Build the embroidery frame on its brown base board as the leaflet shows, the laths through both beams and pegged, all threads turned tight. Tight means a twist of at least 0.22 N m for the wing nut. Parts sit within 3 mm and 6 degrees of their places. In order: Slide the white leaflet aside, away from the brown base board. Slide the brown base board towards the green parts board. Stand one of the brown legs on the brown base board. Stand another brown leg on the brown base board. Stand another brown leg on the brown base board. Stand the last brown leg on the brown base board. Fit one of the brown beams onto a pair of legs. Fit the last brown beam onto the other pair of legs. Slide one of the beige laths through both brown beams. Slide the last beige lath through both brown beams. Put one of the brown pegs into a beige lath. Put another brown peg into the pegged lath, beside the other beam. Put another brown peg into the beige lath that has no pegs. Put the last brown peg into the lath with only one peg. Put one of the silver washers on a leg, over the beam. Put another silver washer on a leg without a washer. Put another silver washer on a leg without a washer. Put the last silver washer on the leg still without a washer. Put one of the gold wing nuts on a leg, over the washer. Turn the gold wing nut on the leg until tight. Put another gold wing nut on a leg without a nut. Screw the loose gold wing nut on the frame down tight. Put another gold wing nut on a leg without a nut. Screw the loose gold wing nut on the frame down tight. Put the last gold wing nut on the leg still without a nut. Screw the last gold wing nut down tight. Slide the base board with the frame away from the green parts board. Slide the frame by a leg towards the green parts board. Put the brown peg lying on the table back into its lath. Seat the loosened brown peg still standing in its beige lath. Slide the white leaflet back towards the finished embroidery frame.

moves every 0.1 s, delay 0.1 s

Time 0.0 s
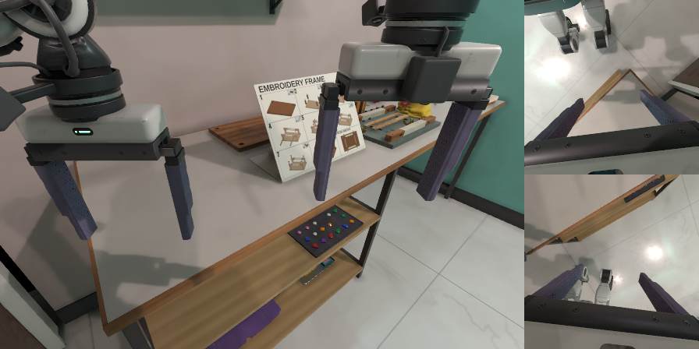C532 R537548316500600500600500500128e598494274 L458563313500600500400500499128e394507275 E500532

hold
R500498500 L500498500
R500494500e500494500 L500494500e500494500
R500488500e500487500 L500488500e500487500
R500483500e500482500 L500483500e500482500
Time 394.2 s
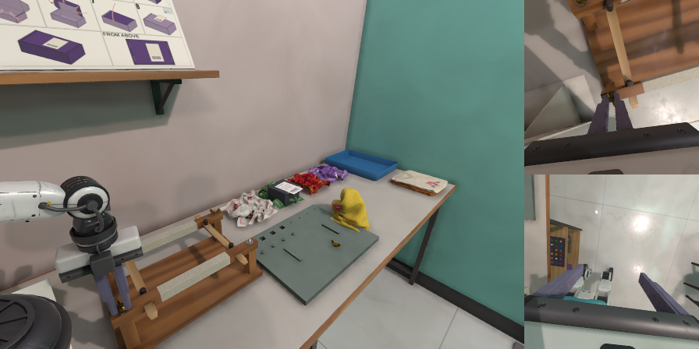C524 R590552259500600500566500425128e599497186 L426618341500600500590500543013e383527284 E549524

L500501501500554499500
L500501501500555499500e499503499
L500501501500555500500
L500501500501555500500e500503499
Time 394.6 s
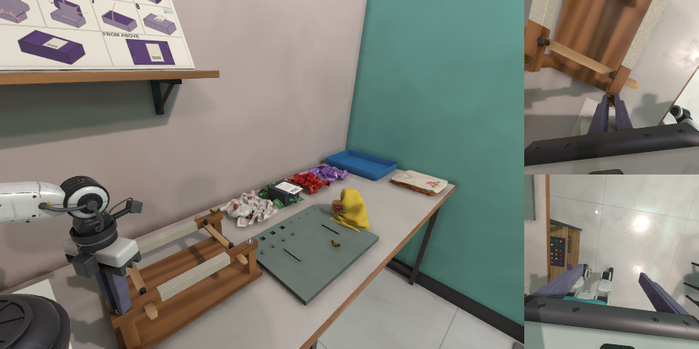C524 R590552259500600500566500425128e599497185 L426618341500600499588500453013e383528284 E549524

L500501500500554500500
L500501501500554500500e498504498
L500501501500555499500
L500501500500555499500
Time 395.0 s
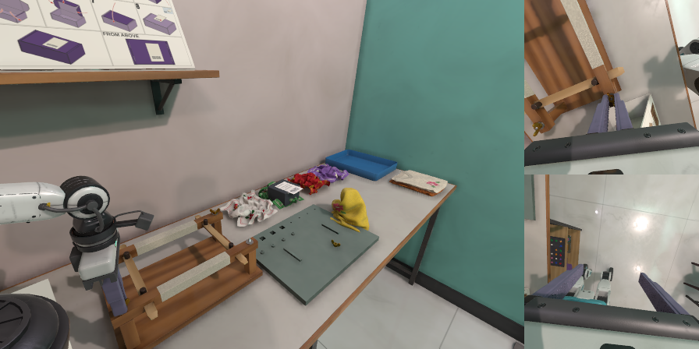C524 R590551259500600500566500425128e599497185 L426618341500600500524500403013e383529283 E549524

L501501500500554500500e500503501
L501501500500554500500
L500501500500555500500e499503499
L500501500500555500500
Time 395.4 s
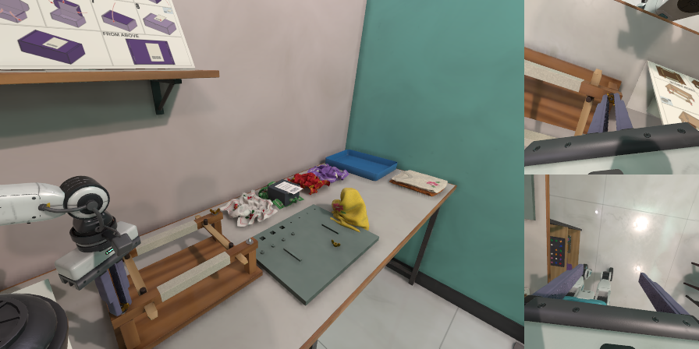C524 R590551259500600500566500425128e599497185 L426618341500600500453500412013e383530283 E549524

L500501500500554500500e499503499
L500501500500554500500
L500501500500554500500e500502500
L500501500500553500500
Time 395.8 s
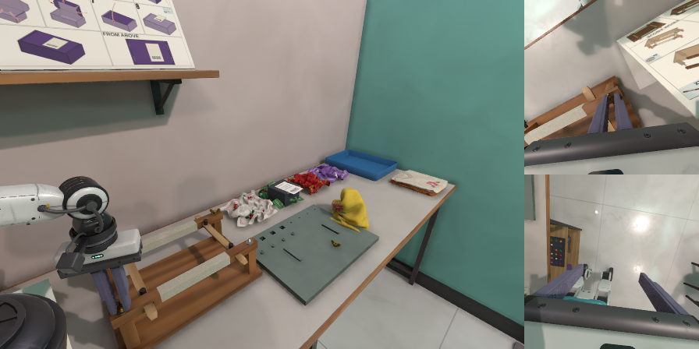C524 R590552259500600500566500425128e599497185 L426618341500600500401500486013e382531283 E549524

L500501500500550500500e499502499
L500501500500533500500
L500501500500513500500
hold
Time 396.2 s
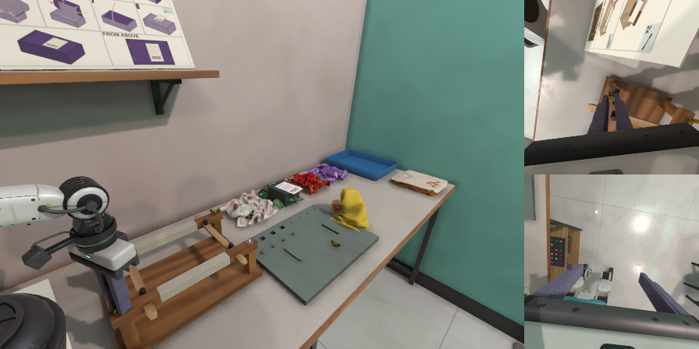C524 R590552259500600500566500425128e599497186 L426618341500600500409500542013e382531283 E549524

hold
L500501500500499500531
hold
hold
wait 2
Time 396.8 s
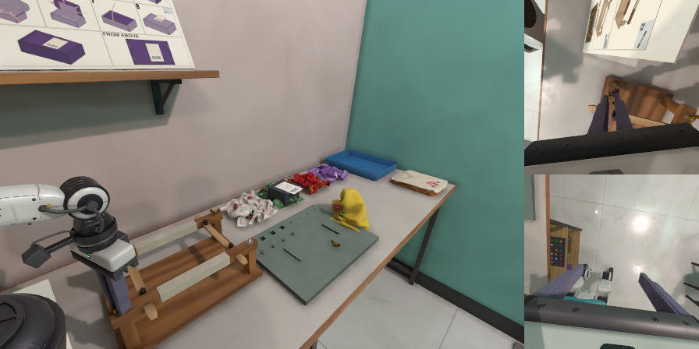C524 R590552259500600500566500425128e599497185 L426618341500600500410500544016e382531283 E549524

hold
L500500500500499500500
L500500500500483500500
L500500500500462500500e500500500
